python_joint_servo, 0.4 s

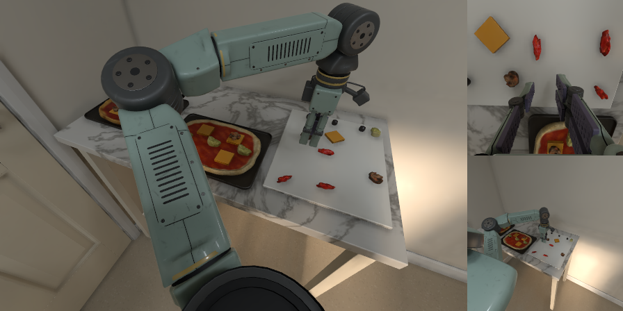R joints -45 113 78 103 65 95 37, 682 -87 76, 0 0 -100, -99 14 0, 33. Torso joints 568. Base. Head 13 47. Camera 233 18 437, 66 15 -73, 23 -97 0
arm.servo_j([-0.792, 1.971, 1.369, 1.797, 1.137, 1.666, 0.642])
arm.gripper.move(0.033)
torso.move(0.568)
base.move(0.000, 0.000, 0.000)
head.move(0.228, 0.822)

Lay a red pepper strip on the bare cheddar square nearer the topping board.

arm.servo_j([-0.633, 1.911, 1.405, 1.753, 1.204, 1.663, 0.527])
